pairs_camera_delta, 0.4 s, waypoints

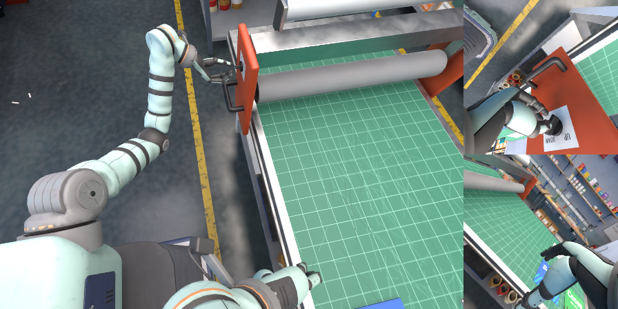R 70 195 352, -2 40 92, 98 -17 9, 81, tips 13 -10 103, 18 89 104, 3 90 105. L -9 -270 691, 98 -18 10, -7 -74 -67, 8, tips 13 -30 104, 18 -51 106, 3 -50 104. Camera 1606, 1 -39 -92

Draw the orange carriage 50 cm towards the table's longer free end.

R: position x=+0 y=+1 z=-1 rotation rx=+0.1 ry=+0.1 rz=+0.0 | L: position x=-8 y=+2 z=-3 rotation rx=-0.1 ry=+0.2 rz=+0.2 grip=+30 thumb thumb_x=+0 thumb_y=+15 thumb_z=+0 index index_x=+0 index_y=-13 index_z=+0 middle middle_x=+0 middle_y=-16 middle_z=+1
